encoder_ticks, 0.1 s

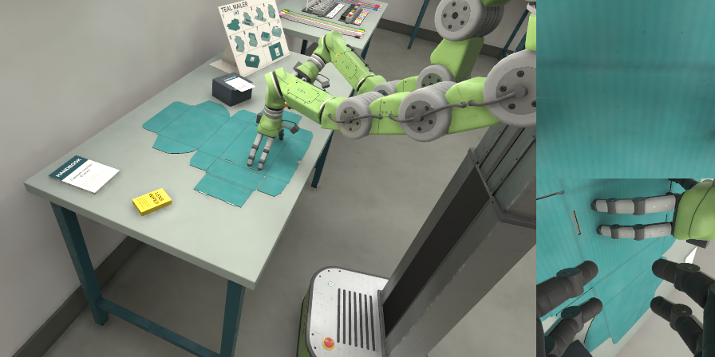R joints 47 -6 44 68 103 -137 -48, 481 -356 922, 46 60 -65, 17 67 73, 44, tips 18 -30 147, 18 30 147, -18 30 147, -18 -29 147. L joints -43 47 -1 39 31 -101 -28, 506 -193 801, 2 -1 -100, 21 98 0, 126, tips 18 95 132, 18 -95 133, -18 -95 133, -18 95 133. Torso joints 733. Base. Camera 430 765 1506, 4 -76 -65, -98 -17 13
2587,1977,2547,2822,3220,491,1497,44,18,-30,147,18,30,147,-18,30,147,-18,-29,147,1563,2587,2037,2489,2401,896,1730,126,18,95,132,18,-95,133,-18,-95,133,-18,95,133,733,0,0,2048

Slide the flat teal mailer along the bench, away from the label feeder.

2586,1979,2547,2820,3219,492,1497,44,18,-30,146,18,30,147,-18,30,147,-18,-30,147,1564,2576,2032,2489,2402,901,1727,126,18,89,135,18,-85,139,-18,-85,139,-18,85,139,732,0,0,2048
